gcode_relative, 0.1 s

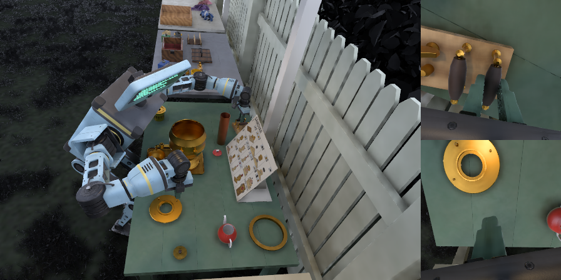R 469 -324 219, -1 0 -100, 83 55 0, 0. L 627 516 67, 0 0 -100, -55 84 0, 19. Base. Camera 689 -963 1155, -13 73 -67, 96 25 9

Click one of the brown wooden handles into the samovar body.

T2 G91 G1 X0.0 Y0.0 Z16.0 A0.0 B0.0 C0.0 S0.1
